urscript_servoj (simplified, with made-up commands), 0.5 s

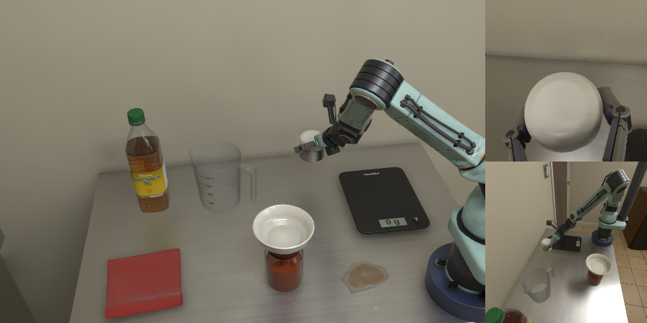R joints 10 49 -49 125 -10 -26 -145, 258 -372 993, 27 -69 -67, -93 -37 0, 61. Camera 473 633 1765, -3 -78 -62, -99 9 -5
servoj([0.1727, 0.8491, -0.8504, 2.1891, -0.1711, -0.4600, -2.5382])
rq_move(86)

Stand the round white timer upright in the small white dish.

servoj([-0.0341, 0.6984, -0.8605, 2.2798, -0.0807, -0.3962, -2.5429])
rq_move(128)
